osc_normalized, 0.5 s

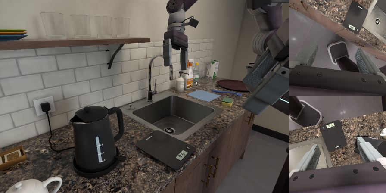R 437 -129 370, -1 41 -91, 71 64 28, 94. L 345 210 386, 27 -31 -91, -44 -88 17, 94. Camera 543 503 489, 2 -93 -37, -100 -3 0

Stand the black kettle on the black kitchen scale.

[0.303, 0.042, -0.115, 0.249, 0.095, -0.490, -1.00, 0.000, 0.000, 0.000, 0.000, 0.000, 0.000, -1.00]
